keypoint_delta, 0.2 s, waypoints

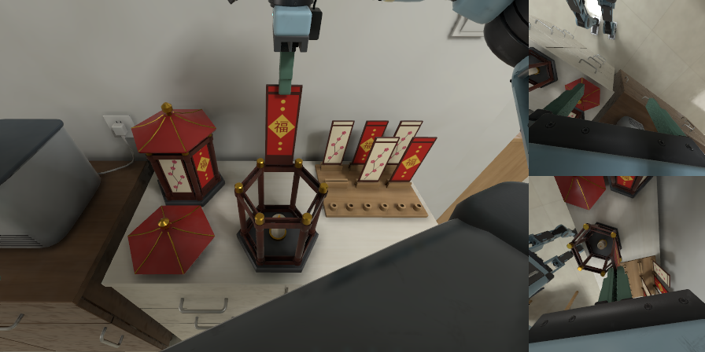R 37 185 406, 0 100 0, 1 0 100, 4. L -300 208 50, 0 100 0, -92 0 -39, 110. Base. Head -23 46. Camera 579, 0 72 70, 100 0 0

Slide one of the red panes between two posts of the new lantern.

R500504500502500505502500496 L500500500 B500500500 E501500
